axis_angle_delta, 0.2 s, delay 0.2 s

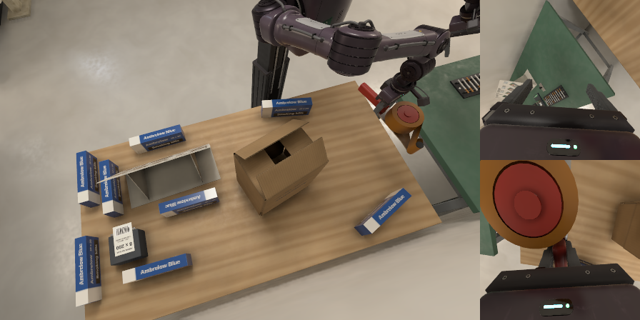R 451 23 302, 0 0 -100, -10 -100 0, 22. L 509 306 442, 54 20 -82, -77 -28 -57, 110. Base. Camera 543 -697 1069, -31 22 -92, 62 78 -3

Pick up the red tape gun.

right position: 0.0 0.0 10.9; rotation: 0.29 -0.96 0.01 0.4; gripper: 0.0
left position: -0.1 0.0 0.0; rotation: 1.00 -0.02 0.03 0.1
base: 0.0 0.0 0.0
